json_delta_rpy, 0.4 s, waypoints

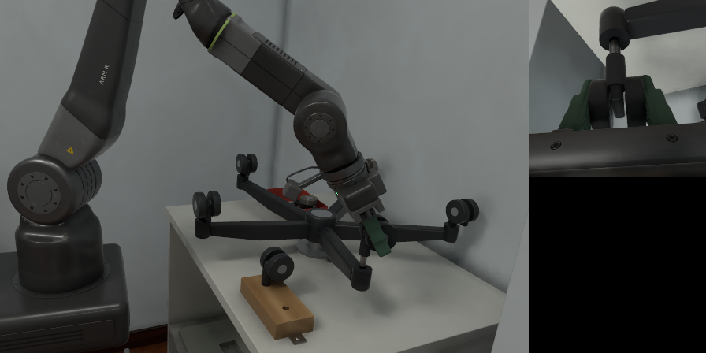R 551 -266 155, 50 -13 -86, 25 97 0, 43. Base. Camera 129 -817 451, 35 89 -29, 94 -35 7

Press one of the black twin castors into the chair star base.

{"arm": {"position": {"x": 0.0, "y": 0.0, "z": -12.0}, "rotation": {"roll": 0.1, "pitch": 0.2, "yaw": -0.1}, "grip": 0.30}, "base": {"forward": 0.1, "left": 0.2, "turn_left": 0.0}}
